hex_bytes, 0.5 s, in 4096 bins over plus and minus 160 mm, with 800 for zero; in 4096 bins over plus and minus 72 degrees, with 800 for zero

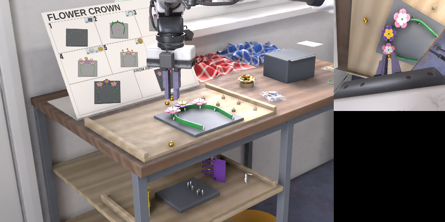R -2 391 1117, -1 100 -1, 96 0 -29, 11. Camera 469, -1 36 93, 100 4 0

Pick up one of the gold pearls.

8467FD867800800800EC2
